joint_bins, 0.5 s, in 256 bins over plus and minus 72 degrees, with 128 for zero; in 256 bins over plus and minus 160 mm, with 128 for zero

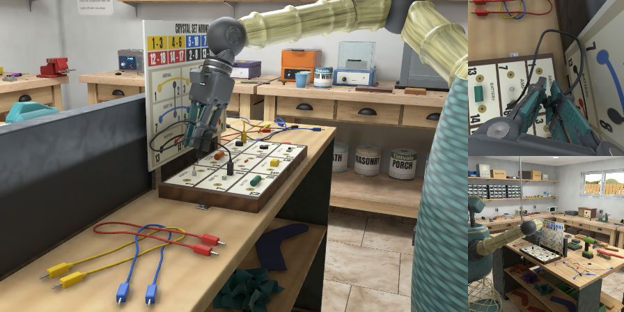R joints 125 39 65 111 -57 -59 -21, 679 -27 983, 5 37 -93, 99 -14 -1, 11. Torso joints 489. Base. Camera 52 684 1219, 57 -77 -27, -80 -60 2

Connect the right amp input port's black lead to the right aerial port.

128 128 127 129 126 130 130 5 128 128 128 128
